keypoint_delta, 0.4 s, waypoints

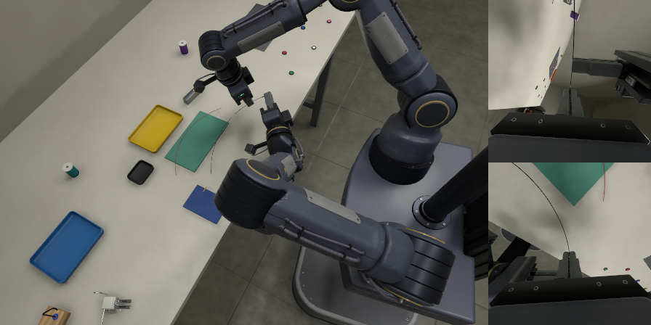R -29 719 620, 32 94 12, -34 -1 94, 1. L 29 711 622, -16 2 99, -32 -95 -3, 2. Camera 1619, -5 87 50, 100 6 0

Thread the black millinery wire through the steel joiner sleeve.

R503499501501501495498501503 L500500500498496500501504500
